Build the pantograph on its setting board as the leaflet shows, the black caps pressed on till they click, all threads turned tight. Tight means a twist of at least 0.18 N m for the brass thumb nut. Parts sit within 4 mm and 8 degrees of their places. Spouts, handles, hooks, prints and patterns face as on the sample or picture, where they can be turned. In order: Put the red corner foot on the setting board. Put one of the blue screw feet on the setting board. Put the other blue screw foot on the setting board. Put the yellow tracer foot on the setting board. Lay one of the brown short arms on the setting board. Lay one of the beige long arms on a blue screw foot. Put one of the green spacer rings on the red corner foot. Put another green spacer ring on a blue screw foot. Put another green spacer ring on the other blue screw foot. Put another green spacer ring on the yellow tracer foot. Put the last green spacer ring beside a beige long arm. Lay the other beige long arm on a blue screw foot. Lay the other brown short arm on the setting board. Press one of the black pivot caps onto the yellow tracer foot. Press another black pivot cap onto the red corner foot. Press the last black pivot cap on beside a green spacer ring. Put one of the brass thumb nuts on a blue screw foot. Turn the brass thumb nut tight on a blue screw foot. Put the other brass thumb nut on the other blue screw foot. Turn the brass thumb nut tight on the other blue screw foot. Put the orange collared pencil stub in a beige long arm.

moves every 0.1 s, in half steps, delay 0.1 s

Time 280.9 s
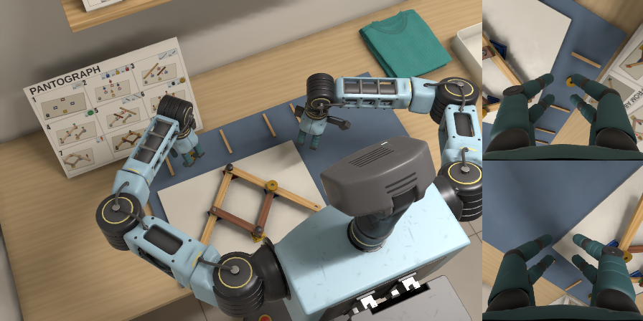C564 R544823425500600499468499405028t519478631i519523631m481523631r481477631e618765413 L457825412500600500426500567025t519520631i519479631m481480631r481520632e437756338

R569486577502448501500 L503504513500472500500
R569488577500448500500 L503506513500472500500
R570488575501448498500 L504506511502472501500
R569488577501448498500 L504506511502472501500
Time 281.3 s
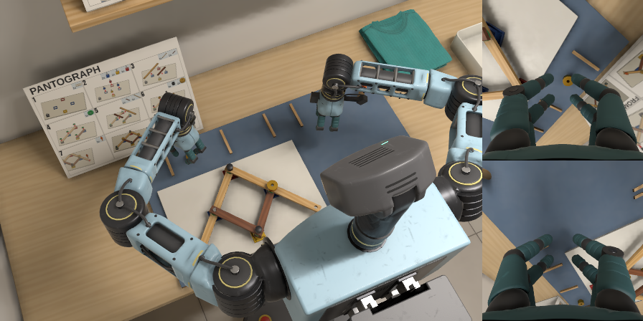C564 R555821438500600499496499400028t519478631i519523631m481523631r481477631e626761412 L458826414501600500416501555025t519520631i519479631m481480631r481520632e439757340

R569486577502446501500 L504504511502472501500
R569486577502446501500 L503504513500472500500
R570488575500446500500 L503506513500474500500
R570488575500448500500 L503508513500474500500
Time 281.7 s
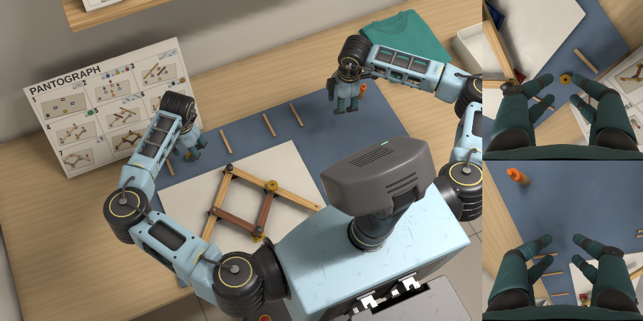C564 R565819450500600499525499403028t519478631i519523631m481523631r481477631e631758411 L458826416500600500409500541025t519520631i519479631m481480631r481520632e440757342

R570488575500448500500 L504508511500472500500
R570486575502448501500 L504510511500472500500
R568486574503448499500 L504512511500472500500
R566488573503448499500 L502514510500472500500
